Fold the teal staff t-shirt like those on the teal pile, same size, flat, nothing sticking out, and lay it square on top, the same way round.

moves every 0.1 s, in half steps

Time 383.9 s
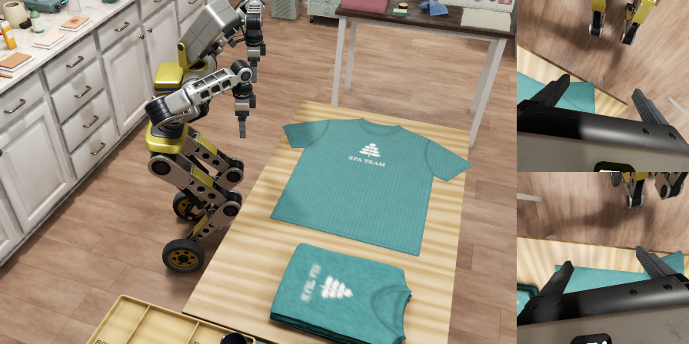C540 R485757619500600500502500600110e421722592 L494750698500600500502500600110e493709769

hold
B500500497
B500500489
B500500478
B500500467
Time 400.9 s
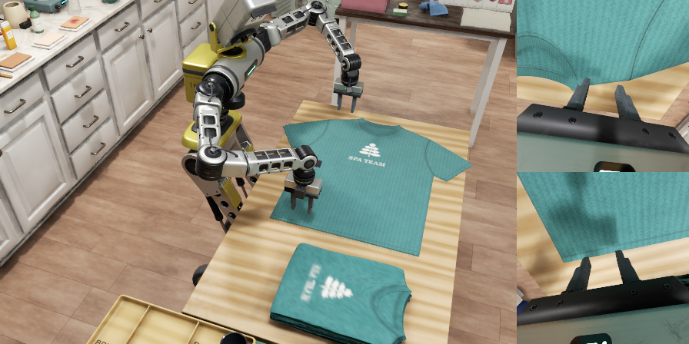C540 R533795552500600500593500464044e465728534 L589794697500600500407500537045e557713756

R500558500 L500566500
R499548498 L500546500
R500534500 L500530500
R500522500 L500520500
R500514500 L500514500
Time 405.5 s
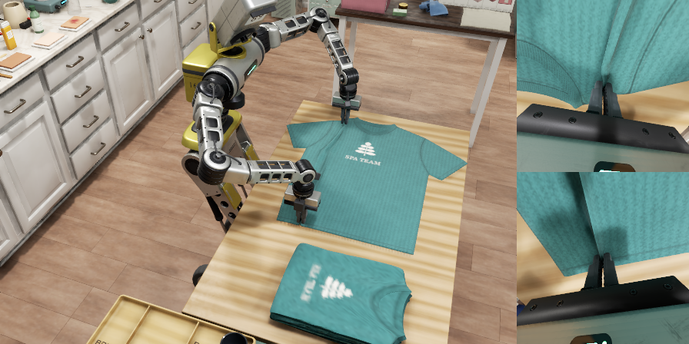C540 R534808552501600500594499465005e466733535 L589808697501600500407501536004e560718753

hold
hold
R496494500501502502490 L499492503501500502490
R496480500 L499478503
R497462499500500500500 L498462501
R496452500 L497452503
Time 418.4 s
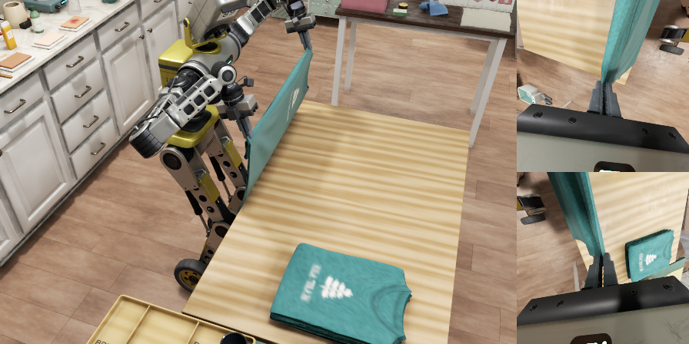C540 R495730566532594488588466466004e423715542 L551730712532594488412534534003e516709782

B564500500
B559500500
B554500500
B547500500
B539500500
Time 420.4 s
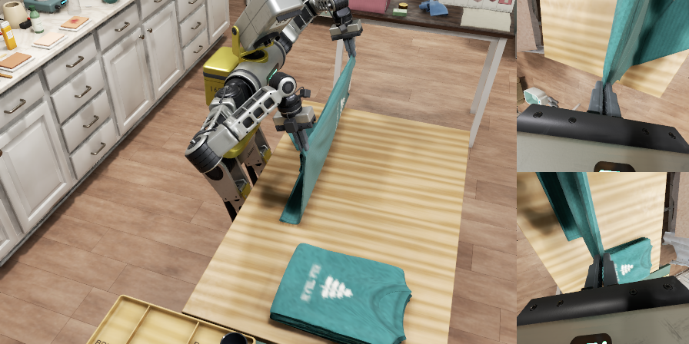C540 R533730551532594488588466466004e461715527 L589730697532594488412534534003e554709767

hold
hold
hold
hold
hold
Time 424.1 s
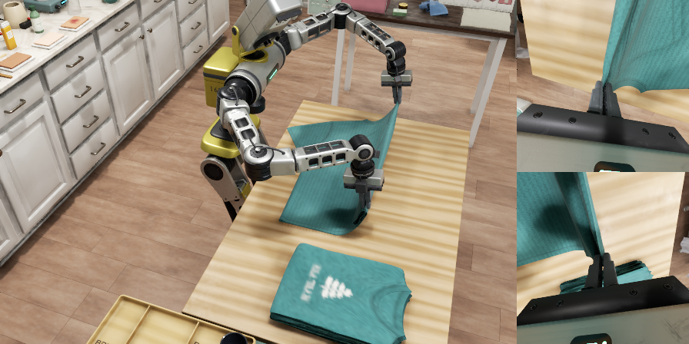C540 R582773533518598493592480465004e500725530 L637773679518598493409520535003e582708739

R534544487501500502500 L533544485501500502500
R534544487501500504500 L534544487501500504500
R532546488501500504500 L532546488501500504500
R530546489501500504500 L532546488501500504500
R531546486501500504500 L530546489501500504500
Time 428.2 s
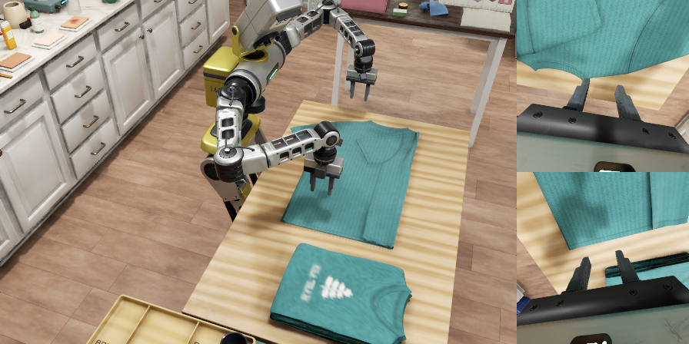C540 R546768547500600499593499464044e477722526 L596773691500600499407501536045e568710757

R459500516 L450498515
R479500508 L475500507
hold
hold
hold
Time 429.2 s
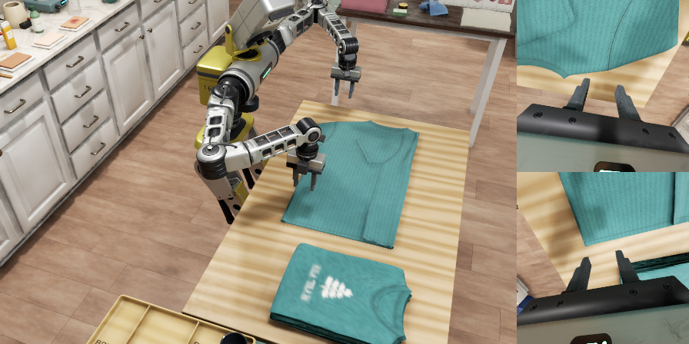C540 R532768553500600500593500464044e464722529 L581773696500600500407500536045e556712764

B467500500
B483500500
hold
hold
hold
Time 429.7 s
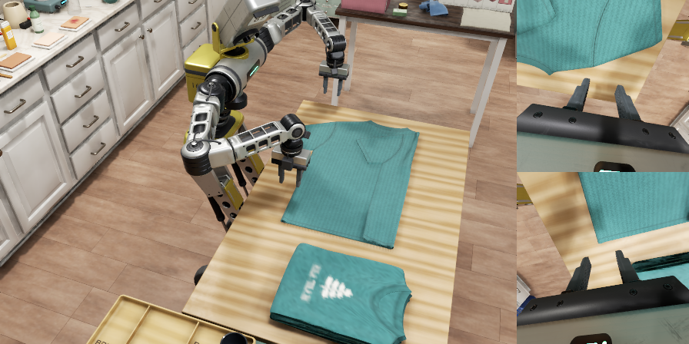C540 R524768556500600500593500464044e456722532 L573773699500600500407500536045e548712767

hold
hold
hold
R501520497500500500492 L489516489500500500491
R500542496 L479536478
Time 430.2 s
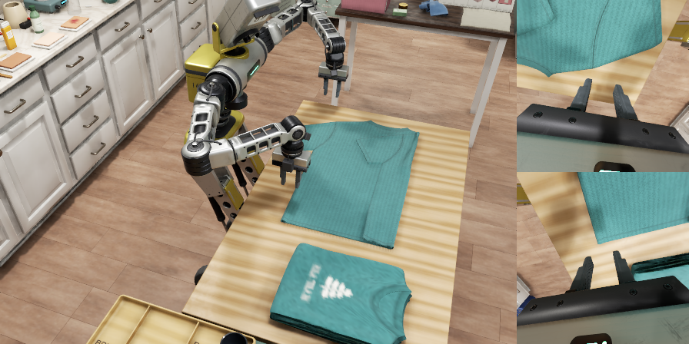C540 R524771556500600500593500464036e456722532 L572776698500600500407500536036e549712766

R500562496 L467554470
R502572495 L455562466
R502574495 L446562465
R502572495 L444560466
R501566497 L440556467500500500500
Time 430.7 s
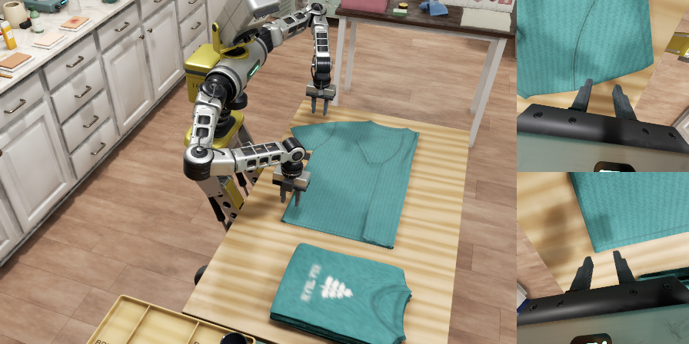C540 R524790555499600500593500464036e456727532 L559792689500600500407500536036e557715759

R500562500 L435552471e537514456
R500558500 L431548475
R500552500 L428544480
R500538500 L439532487
R500526500 L457522493
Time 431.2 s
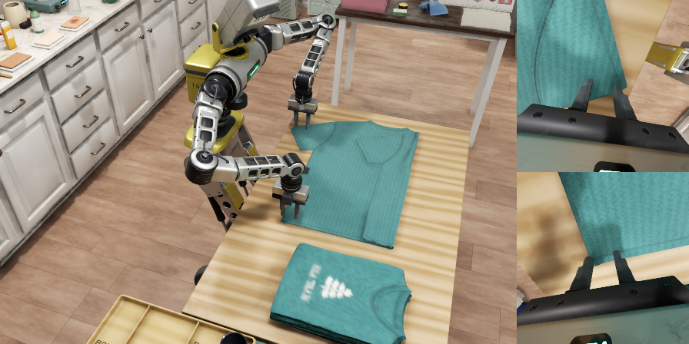C540 R524803554500600500593500464036e458731533 L541803683500600500407500536036e566721746

R500520500 L470522499
R498522501 L480524503
R500520500 L491522504
R500514500 L497516503
R500508500
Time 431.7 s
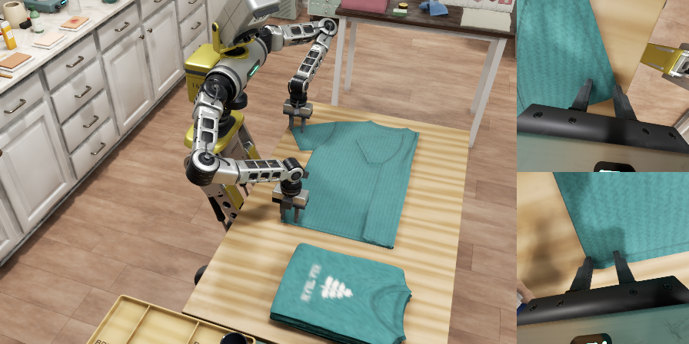C540 R524808554500600500593500464036e458732533 L538808684500600500407500536036e567726744

hold
L500506500
hold
R500504500500500500497 L501504502500500500497
hold
R498506501501500502497
L500506500502500499497
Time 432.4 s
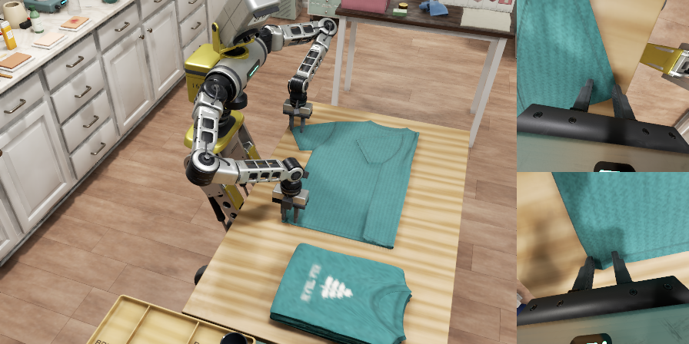C540 R524808554500600499593500464031e458732533 L537808684500600500407500536031e566726744

R498504501503500501497
L502504499500500500497
R498506501501500502497
L503506501500498500497
R498506501500500500497
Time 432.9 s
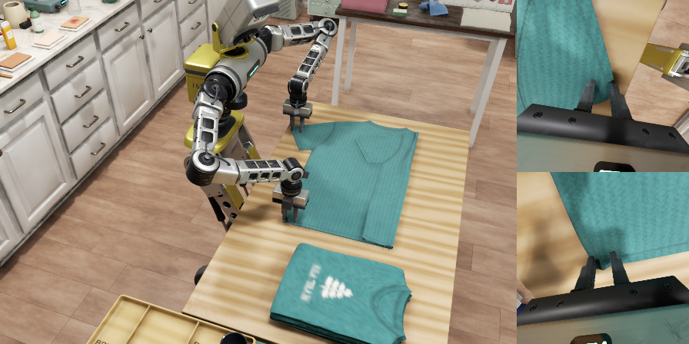C540 R524808554500600500593500464023e458732533 L537808684500600500407500536026e567726744

L503504501500500500497
R498504501501500502497
L501506502500500500497
R498506501501500502497
L501504502502500499497
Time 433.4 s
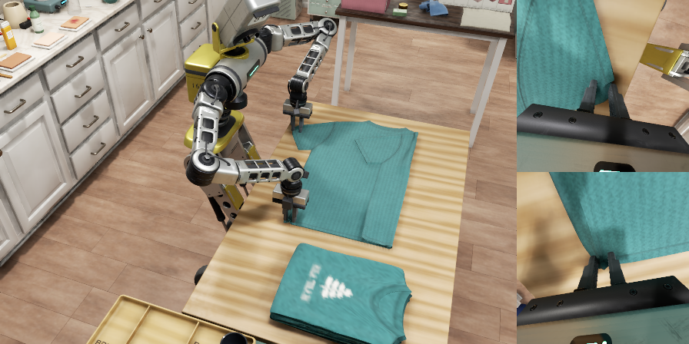C540 R524808554500600500593499464019e458732533 L537808684500600499407500536019e566726744

R498506501501500502497
L502506499500500500497
R498506501501500502497
L503504501500500500497
R496506500500500500497
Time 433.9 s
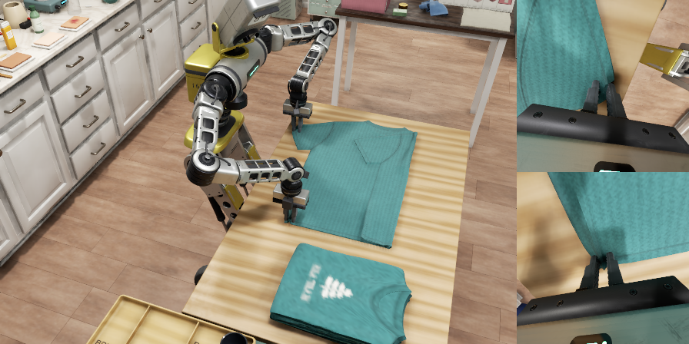C540 R524808554500600500593500464013e459732533 L537808684500600500407500536014e566726744

L502506499502500499497
R496506501501500502497
R498506501 L503504501500500500497
R498506501501500502497
L501506502500500500497
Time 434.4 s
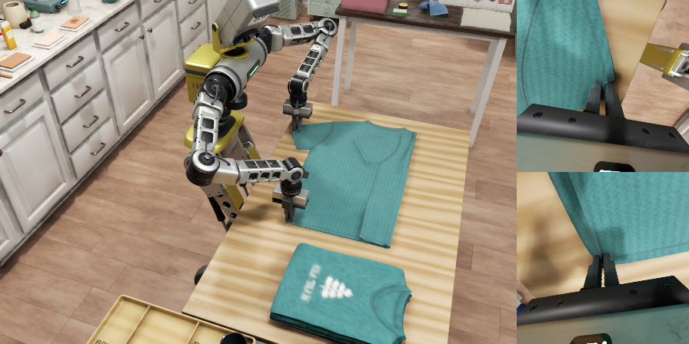C540 R524808555500600499593499464006e458732533 L538808684500600500407500536005e567726744

R497506499501500502497
L501506502502500499497
hold
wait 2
R498506501500500500507
L502506499501498502507
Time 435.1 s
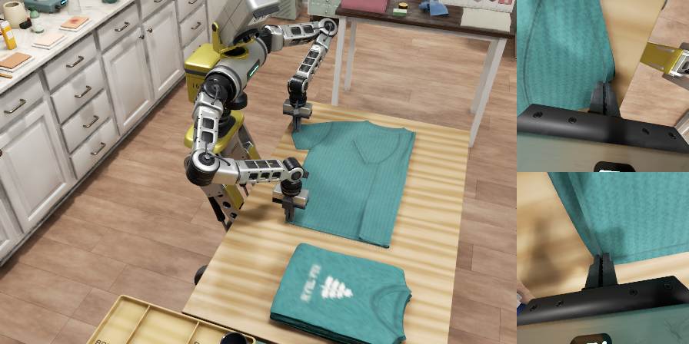C540 R524808555500600500593499464003e458732533 L537808684501600500407501536002e567726744

hold
L503506501500500500500
Le502496499
hold
hold
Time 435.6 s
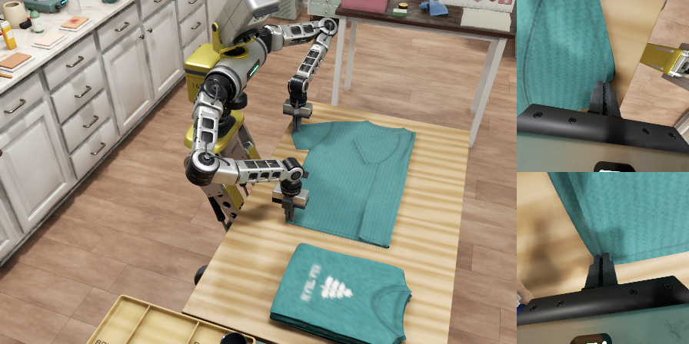C540 R524808555501600499593499464004e458732533 L538808684500600500407500536003e567725744

R499500498501500502490 L509494496500500500490
R499494498 L519482493
R504486499 L528468489
R506478498 L534458487
R507476497 L537454486
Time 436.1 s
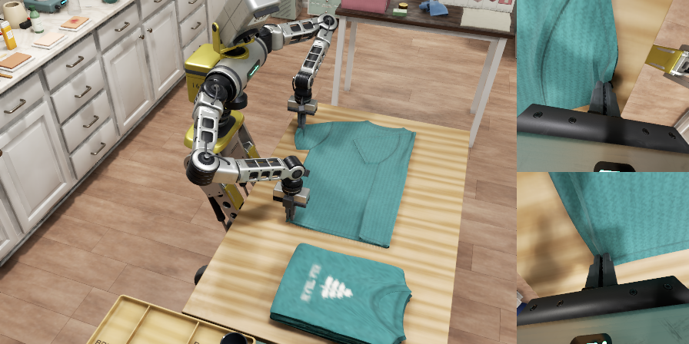C540 R525805554500600500593500464003e458732533 L543801682500600500407500536002e566721745

R507478497 L537456486
R507478497 L537456486
R509478496 L537454486
R511480496 L539456485
R513482495 L539458485e499472496
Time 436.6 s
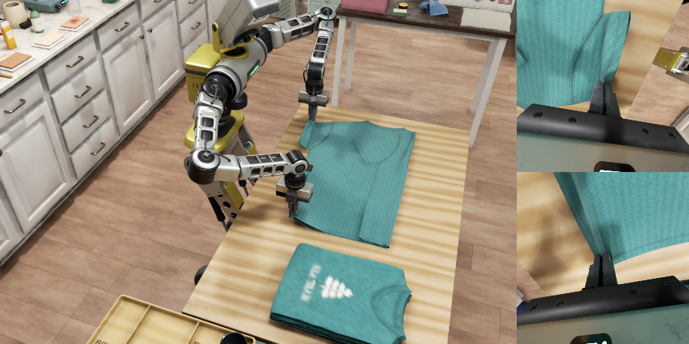C540 R527799553500600500593500464003e459730533 L553789678500600500407500536002e566713746

R513482495501500502500e515490499 L539460485
R512482493501500504500e515490499 L541460484
R515482494502500506500 L543460483
R515486494503500507500 L545462483
R517486494504500509500 L549462481
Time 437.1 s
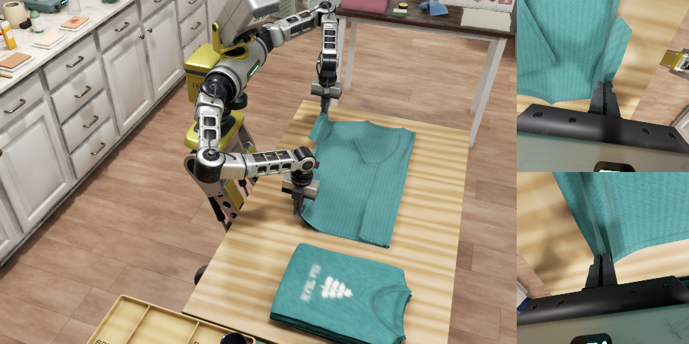C540 R531794552496600502593504464003e464729533 L565778673500600500407500536002e566707744

R517486494504500511500 L549466481
R517488494504500509500 L549472481
R516490492504500509500 L550480481
R517496494504500511500 L552490480
R519500493504500511500 L554500479499500498500
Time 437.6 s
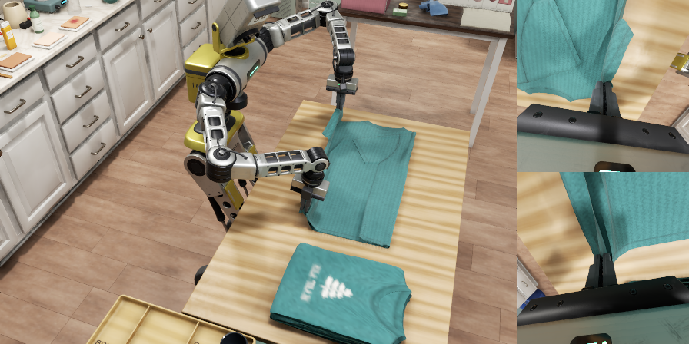C540 R536791550486599506592515465003e473730534 L578771668500600500407500536002e568705739

R519504493502500512500 L556508478
R519504493504500511500 L556512478499500496500e511500468
R521506492505500513500 L558514478
R518506491505500513500 L556514478499500496500
R519508493504500511500 L554518479499500496500
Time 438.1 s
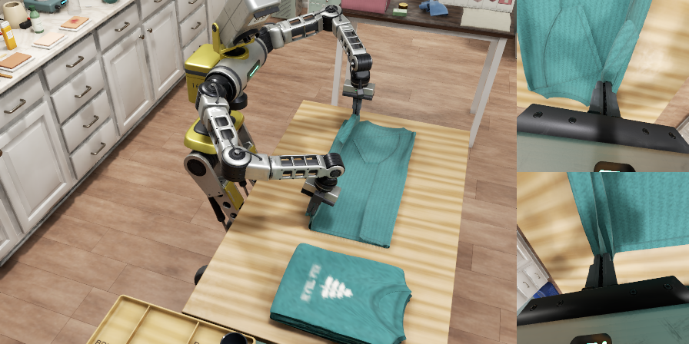C540 R541792548475596510590527465003e483732537 L594774662502600499407502536002e571707731

R515510494504500511500 L550522479499500496500
R513510495502500512500 L546526480499500496500
R515512494502500510500 L545532483498500494500
R513514495504500509500 L544538485
R511516496504500509500 L543544483499500496500
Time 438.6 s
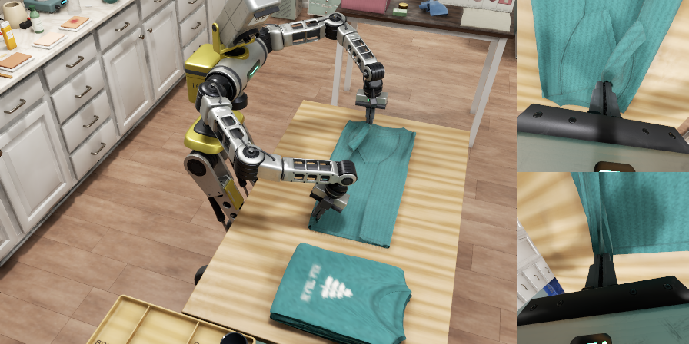C540 R545795547465593513587537466003e492733541 L606782657505600498407505536002e574712722

R511518496504500509500 L541546484498500494500
R511518496504500509500 L539548485
R509518496503498507500 L537548486499500496500
R509518496503498507500 L535546486499500496500
R509520496504500509500 L534546487499500496500
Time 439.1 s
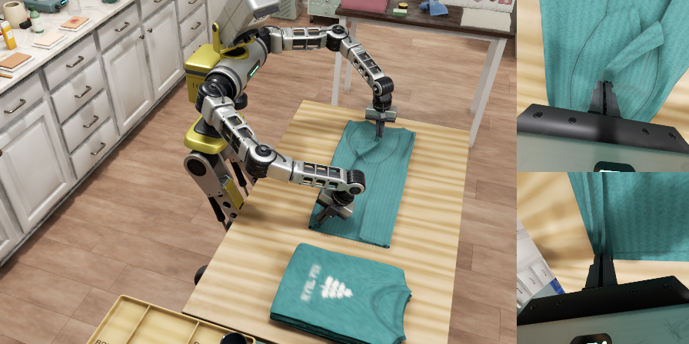C540 R548800545458589516583545468003e501736547 L617795653508600497407508536002e575720713

R507518497503500507500 L532546488499500496500
R506516498500500506500 L524538489
R504512499500500504500 L514526492
L507514497
hold
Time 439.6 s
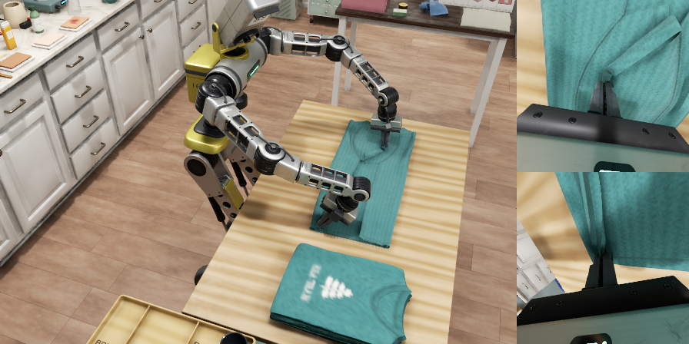C540 R549804545453587518581550469003e507738552 L622804651509600496407510536002e575726707

hold
hold
hold
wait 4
R500498500500500500540 L502498499500500500540
R500496500500500500540 L502498499499500498540
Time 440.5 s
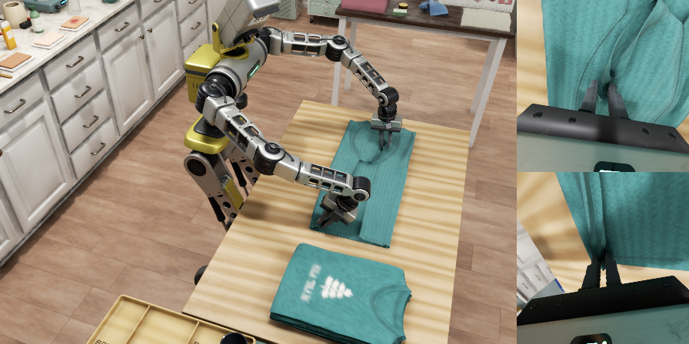C540 R549803545454587517581550469026e506738551 L622804651509599496407510536034e575726707

R504492499501500502535 L507496497499500496526
R509490496 L513494495497500493500
R519486493500500500500 L522488490496500491500
R525484488 L528482489496500491500
R530478489 L530474489497500493500
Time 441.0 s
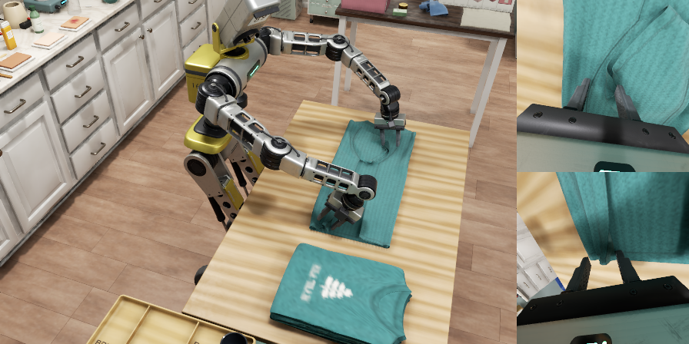C540 R553800543453587518581550469045e512737556 L628800649516598493408518535045e575725706

R530472489 L531470490497500493500
R524466491499500496500 L520466490
R515464494496500491500 L508462493
R509462495495500487500 L498458494
R509452495493502481500 L490446491500498500500
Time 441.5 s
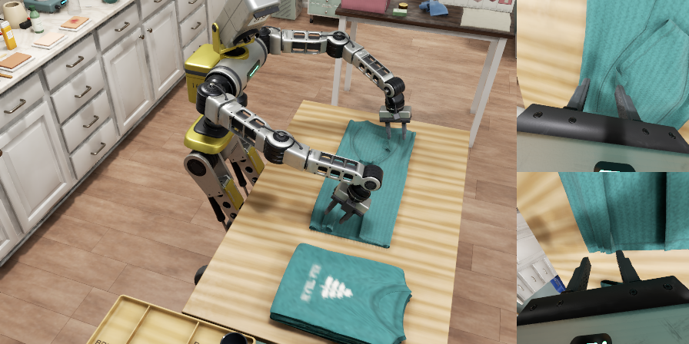C540 R558790541460590516584543468045e514732557 L631790647519598493409520535045e575721705

R512438498489504476500 L484434487500496500500
R506436500489510476500 L474430482501490502500e498456501
R503440501490516478500 L464436479500484506500e496456495
R499446503491518482500 L456444476498482507500
R496450506492520484500 L447448473498480507500
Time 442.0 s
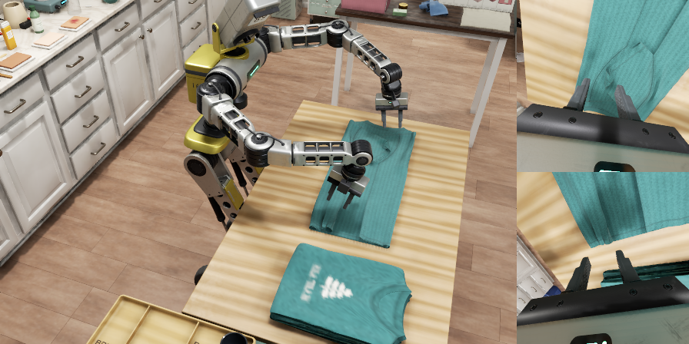C540 R559774541480598509586522454045e500724544 L622773641516598494404517523045e574711705

R491454510490520485500 L437448469498480507500
R489458511489520483500 L426454464501480508500
R485464512491520482500 L418462461501480508500
R483470513492520484500 L413468458498482507500
R483480513493516488500 L426476464500486504500
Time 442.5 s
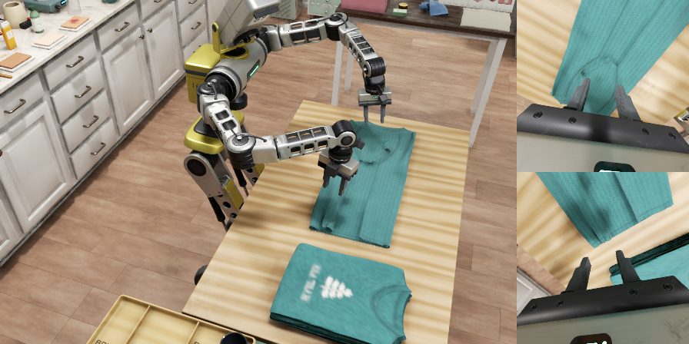C540 R556764545497600502578504437045e487721537 L601762631511599496401512506045e573702703

R487488509495510491500 L446486476500488504500
R493496505 L472496487
R499500503499502498500 L490500495
hold
L500500500
hold
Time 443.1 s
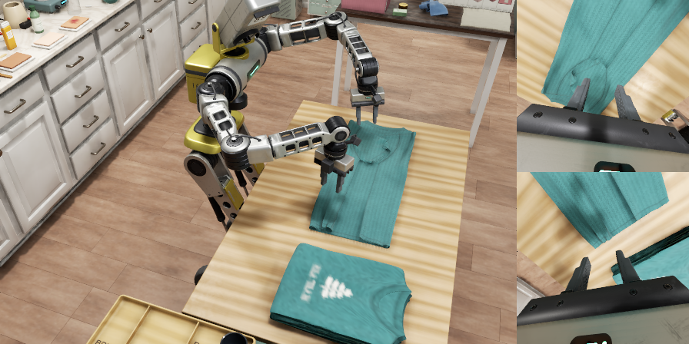C540 R554763546500600500575500434045e484720536 L595761629510599496401510502045e572701701

hold
R502500499 L502500499
hold
L502500499
hold
hold
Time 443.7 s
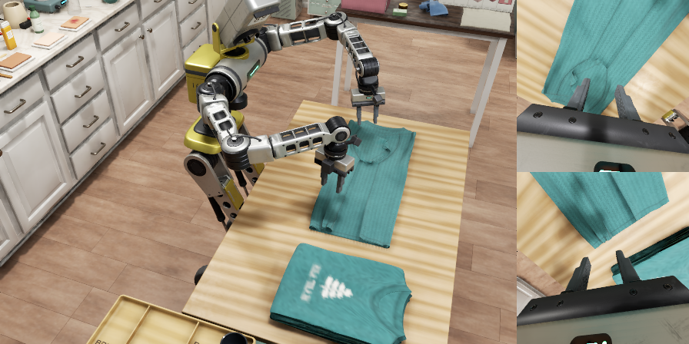C540 R555763545500600500575500434045e484720536 L596761629510599496400510502045e572701701

R501500513500508500540 L498500518500492500540
R503502529500518500540 L497502536501482502540
R504504544500526500540 L497504553499474503540
R504508550500532500533 L497510563499468503530
R505512552500534500500 L495514566500464504500
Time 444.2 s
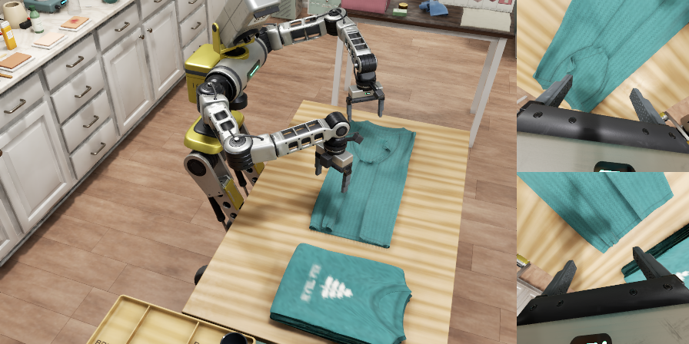C540 R555764554500600500562500422110e486721537 L595762639509600497402509484110e572700710

R506516549500536500500 L494516562500464504500
R504520544500536500500 L494520556500464504500e495498549
R503524542500536500500 L495526553500466504500
R502526540500534500500 L495530549499466503500
R504530537500534500500 L496534545501464502500
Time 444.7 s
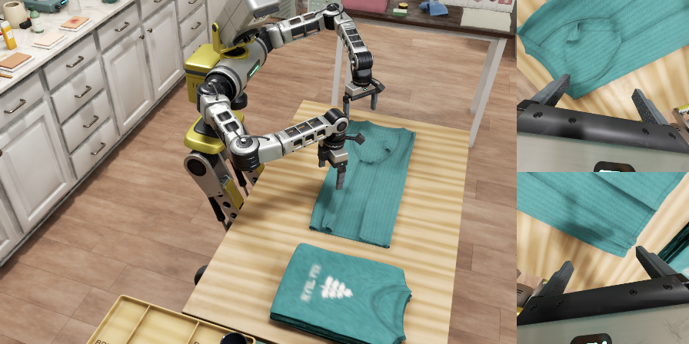C540 R556770566500600500533500406110e490723539 L593768654506600499412505452110e571701724

R504534533500536500500e510506505 L496536540501464504500
R503536529502536499500e508510505 L497540536500466504500
R501538525502534499500e508514505 L498542533500466504500
R502542523500534500500e508516505 L496544529499464503500
R501546519500536500500e509524507 L497550525499464503500
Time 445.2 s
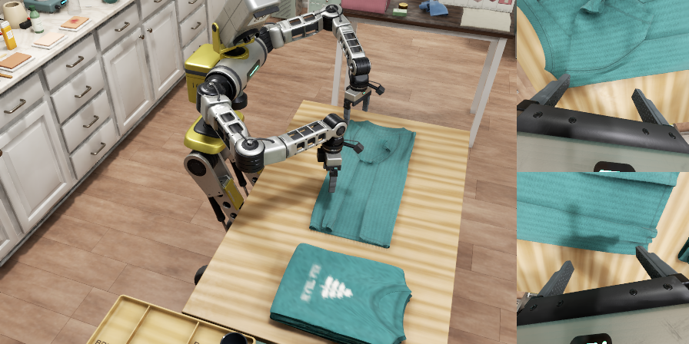C540 R557780573500600500501500400110e493727540 L592779664503600500433502426110e571706731

R502544516500536500500e507520506 L499548520499466503500
R501548513500536500500e505524507 L497552514500466504500
R501552508500534500500e502526506 L498556511500466504500
R501560504500528500500e502524506 L500562506501470502500
R501564502500522500500 L501566502500478500500
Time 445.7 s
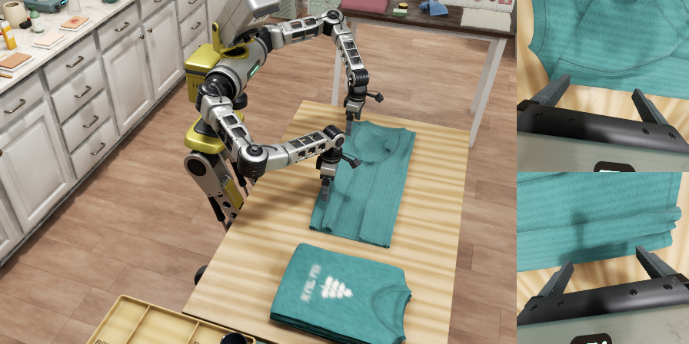C540 R557794576500600500469500405110e494733542 L592794668500600500459500409110e572712732

R498560501500512500500 L500560500500488500500
R500550500 L500550500
R500538500 L498536501
R500526500 L500526500
R500516500 L500516500
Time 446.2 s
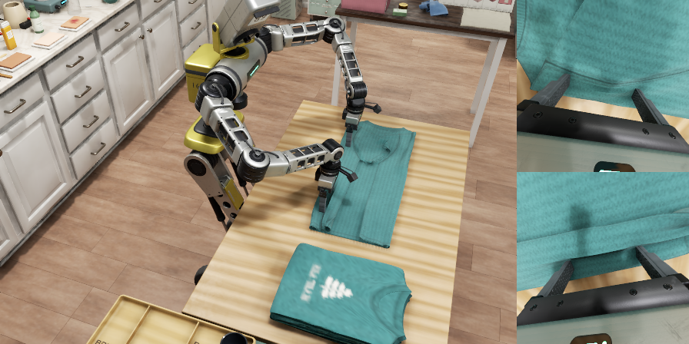C540 R557806577500600500464500407110e495739543 L592806668500600500465500406110e573718729

R500510500 L500510500
L500506500
hold
hold
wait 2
R487506505 L487504505
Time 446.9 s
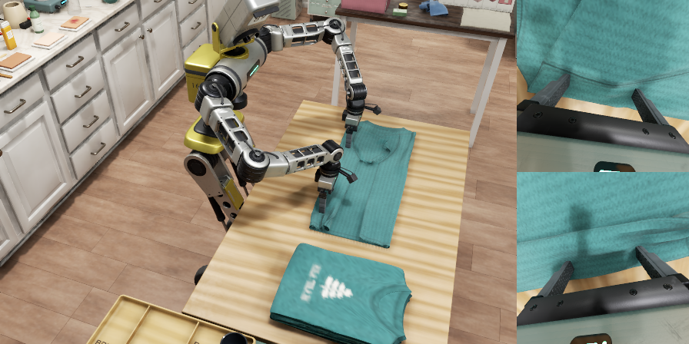C540 R557807577500600500464500407110e495739544 L592807668500600500465500406110e573719729

R476506509 L476504509
R468506510 L471504513
R466506511 L469504514
R466506513 L468504512
R469506510501500502500 L470504511
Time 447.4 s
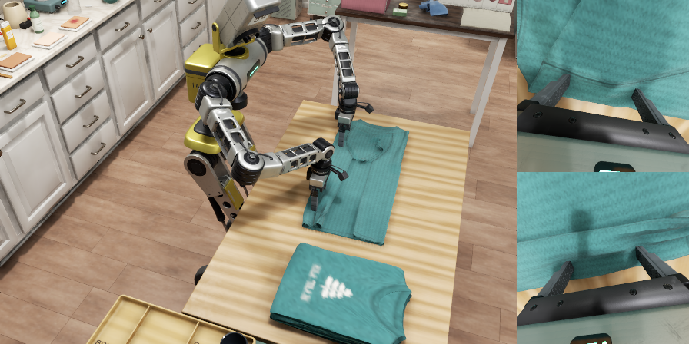C540 R550807580501600500464500407110e490739541 L584807670501600500464500407109e572718733

R479506506 L480504510
hold
hold
hold
hold
R483506506 L485504506e499496503
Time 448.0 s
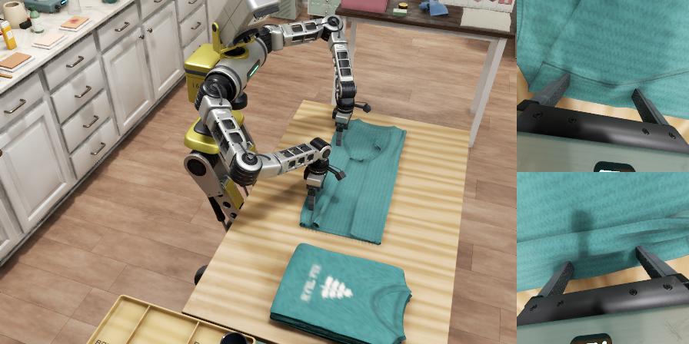C540 R548807580501600500464500407110e489739541 L583807671501600500464500407110e571718734

R470506511 L470504511e496494512
R454504515 L458504518e494496517
R445506519 L448504522e493498520
R441506520 L443504524e490500525
R440506521 L443504524e491504521
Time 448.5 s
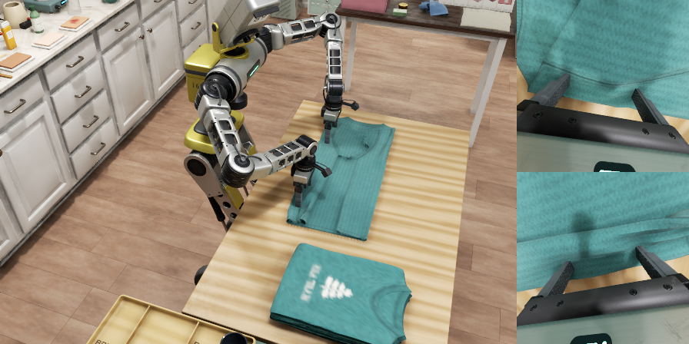C540 R536807585501600500464500407110e483739538 L571807676501600500464500407110e569717739

R440504523 L442504522501500502500e491506521
R442504522 L442504522e489514528
R441506520 L443504524e489520528
R441506520 L443504524e488516524
R441504520 L443504524
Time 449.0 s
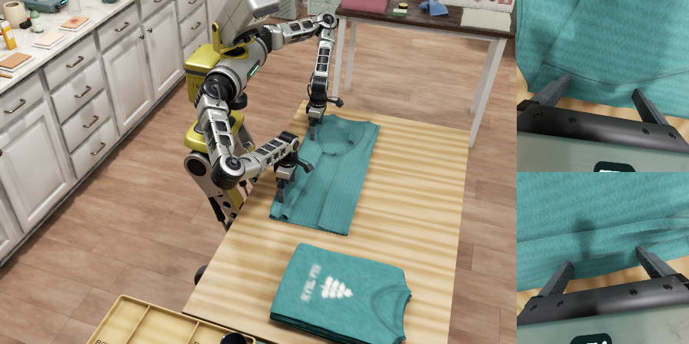C540 R522807590501600500464500407110e476739536 L556807681500600499464500407110e566720745

R442504522 L445504523
R453504518 L456504519
R466504511 L468504512
R481504505 L481504507
hold
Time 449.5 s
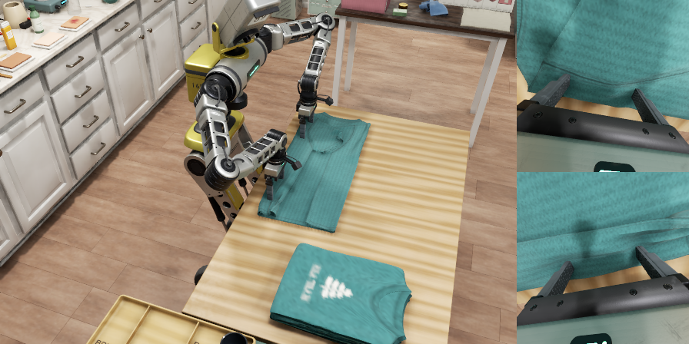C540 R513807593501600500464500407110e472740536 L548807684500600500464500407110e565722748

hold
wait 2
R499490498 L502490499
R502476493 L507474497
R506466489 L512466493
R505466492 L512466493
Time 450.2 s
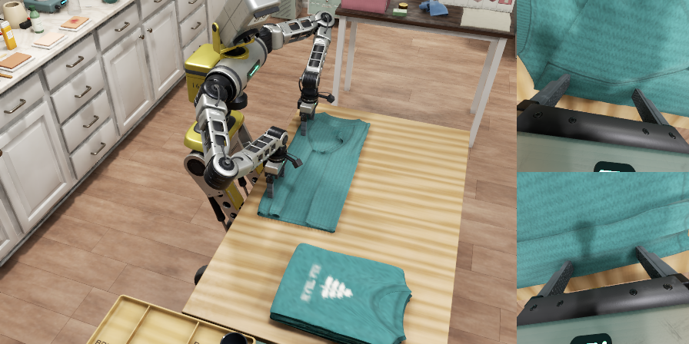C540 R514803592500600500464500407110e471738535 L549803684500600500464500407110e564720749

R505480496 L509480495
L502494499
hold
R500500500
R499500496500500500460 L501500497500500500460
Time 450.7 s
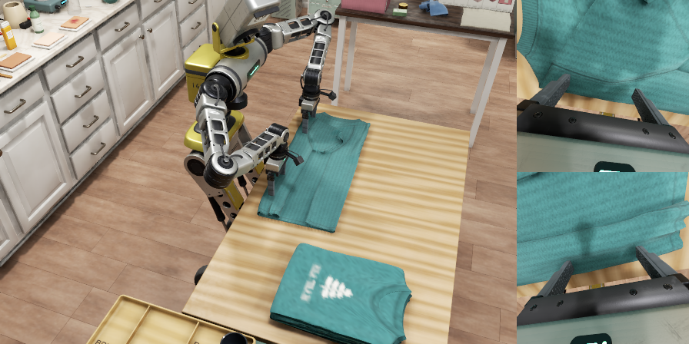C540 R514800592500600500464500407110e471736535 L550800683500600500464500407110e564719749

R491498482500500500460 L506500487500500500460
R481494462500500500460 L510498475500500500460
R472494444500500500460 L517498466500500500460e520490462
R469494437500500500460 L524498461500500500460
R469496437500500500485 L528498461500500500486
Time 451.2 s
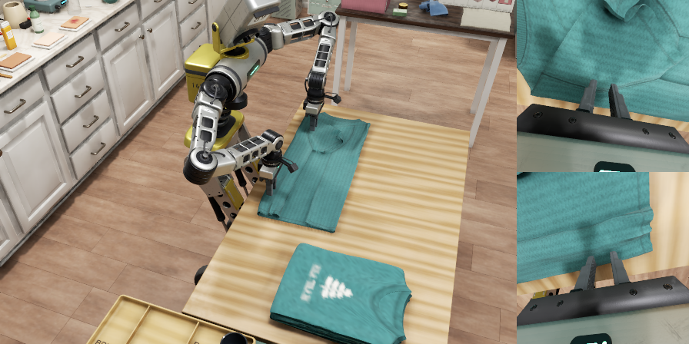C540 R508799579500600500464500407022e457731533 L554799675500600500464500407020e568717742

R471496442 L529500465
R474498450 L533500470
R479502457 L537502475
R484514463 L542510480
R487524471 L541518484
